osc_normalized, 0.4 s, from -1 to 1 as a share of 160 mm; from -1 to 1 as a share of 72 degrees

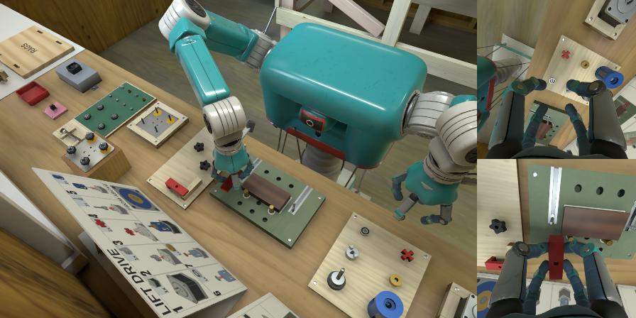R 463 -54 92, -1 -1 -100, 64 77 -2, 28, tips 0 -22 122, 20 0 123, 0 20 122, -22 0 122. L 358 315 177, 0 0 -100, 34 94 0, 46, tips 0 29 123, 29 0 123, 0 -30 123, -29 0 123. Base. Camera 768 258 735, -44 -42 -79, -61 79 -7

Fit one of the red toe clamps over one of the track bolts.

[-0.132, 0.495, -0.006, -0.008, -0.004, -0.652, 0.78, 0.000, 0.000, 0.000, 0.000, 0.000, 0.000, 0.000, 0.000, 0.000, 0.000, 0.000, 0.000, 0.000, 0.000, 0.000, 0.000, 0.000, 0.000, 0.27, 0.000, 0.000, 0.000, 0.000, 0.000, 0.000, 0.000, 0.000, 0.000, 0.000, 0.000, 0.000, 0.000, 0.000, 0.000]
